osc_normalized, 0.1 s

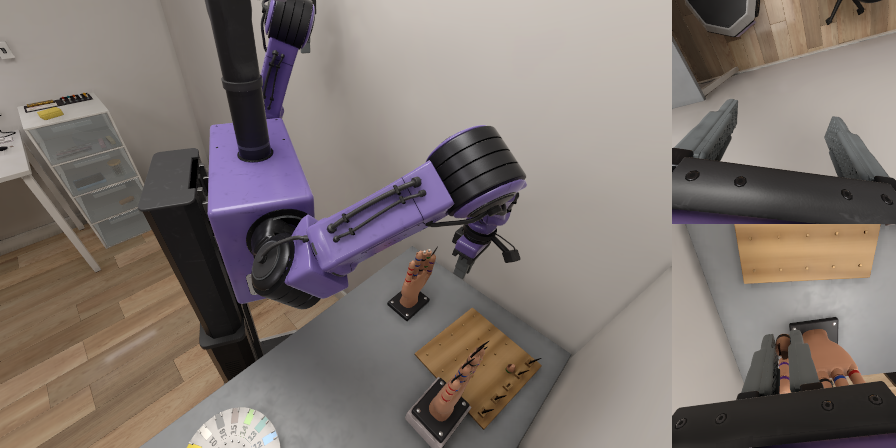R 513 -155 196, 0 0 -100, -89 -45 0, 16. L 250 500 598, 0 0 -100, 0 100 0, 94. Base. Camera 45 -566 816, 22 72 -66, 96 -28 1

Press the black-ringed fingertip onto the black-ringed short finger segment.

[-0.067, 0.059, 0.085, 0.002, 0.000, 0.285, 1.00, 0.000, 0.000, 0.000, 0.000, 0.000, 0.000, -1.00, 0.000, 0.000, 0.000]
